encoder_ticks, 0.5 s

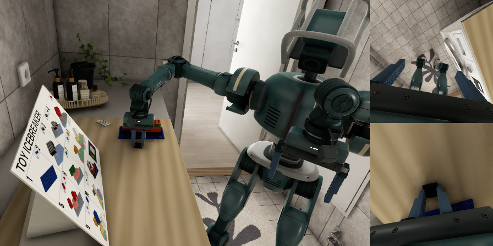R joints 67 98 -74 110 -90 83 -22, 323 -495 31, -1 0 -100, 57 -82 0, 24. L joints 116 26 -93 93 -66 96 -112, 438 79 222, 0 0 -100, 0 -100 0, 110. Torso joints 370. Base. Camera 957 57 562, -78 -43 -45, -53 84 12
2810,3163,1203,3301,1028,2989,1796,24,3365,2345,985,3110,1292,3146,773,110,370,0,0,2048

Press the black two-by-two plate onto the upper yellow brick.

2937,3207,1250,3323,1083,3152,1739,15,3364,2346,984,3113,1291,3144,774,110,371,0,0,2048
